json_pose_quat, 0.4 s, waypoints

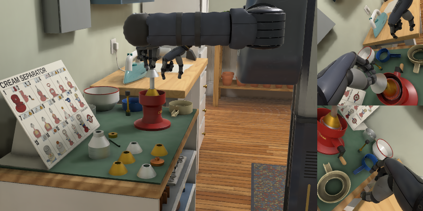R 425 -413 159, 0 -1 -100, 92 40 0, 37, tips 15 11 125, 15 83 126, 7 43 74, -10 40 66, -21 39 60. L 472 -173 238, 8 -11 -99, -61 78 -14, 2, tips 15 -38 124, 24 -55 125, 7 -54 125, -10 -43 56, -22 -42 51. Base. Camera 156 1319 517, 18 -95 -27, -98 -19 0
{"right": {"position": [0.425, -0.413, 0.159], "rotation": [0.003, 0.549, 0.836, -0.004], "gripper": 0.037, "thumb": [0.015, 0.011, 0.125], "index": [0.015, 0.083, 0.126], "middle": [0.007, 0.043, 0.074], "ring": [-0.010, 0.040, 0.066], "little": [-0.021, 0.039, 0.060]}, "left": {"position": [0.472, -0.173, 0.238], "rotation": [0.022, -0.327, 0.942, -0.065], "gripper": 0.002, "thumb": [0.015, -0.038, 0.124], "index": [0.024, -0.055, 0.125], "middle": [0.007, -0.054, 0.125], "ring": [-0.010, -0.043, 0.056], "little": [-0.022, -0.042, 0.051]}, "base": [0.000, 0.000, 0.000]}

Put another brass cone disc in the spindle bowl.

{"right": {"index": [0.016, 0.083, 0.126], "middle": [0.007, 0.044, 0.073], "little": [-0.021, 0.040, 0.059]}, "left": {"position": [0.467, -0.167, 0.235], "rotation": [0.014, -0.325, 0.945, -0.036], "gripper": 0.029, "thumb": [0.015, -0.022, 0.124], "index": [0.024, -0.071, 0.125], "middle": [0.007, -0.071, 0.125], "ring": [-0.010, -0.042, 0.060], "little": [-0.022, -0.041, 0.054]}}
